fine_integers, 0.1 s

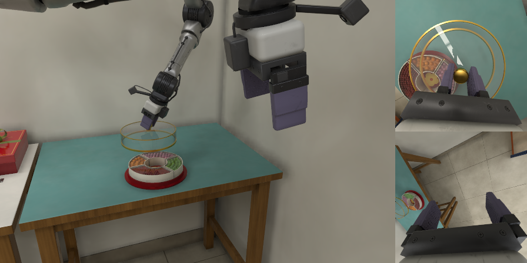R 558 -62 1219, 5 26 -96, 79 -60 -12, 94. L -99 245 954, -41 -17 -90, -39 92 0, 29. Base. Camera 736 -409 1317, -62 70 -35, 74 67 1
55779,-6188,121942,-26225,-12775,-2337,9400,-9906,24539,95395,5367,-26314,1210,2924,0,0,0

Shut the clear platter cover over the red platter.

55804,-6203,121959,-26222,-12774,-2335,9400,-5365,21981,95337,6645,-26097,1547,2552,-7,-24,3
